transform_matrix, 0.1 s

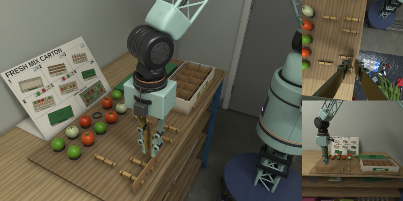R 426 701 126, 0 -2 -100, -100 0 0, 18. Base. Camera 161 1184 695, 39 -72 -58, -88 -48 1
matrix: 0.001 -1.000 0.000 0.426 -1.000 -0.001 -0.017 0.701 0.017 0.000 -1.000 0.126; gripper: 0.018
base: 0.000 0.000 0.000

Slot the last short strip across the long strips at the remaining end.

matrix: -0.003 -1.000 -0.001 0.424 -1.000 0.003 0.000 0.710 0.000 0.001 -1.000 0.118
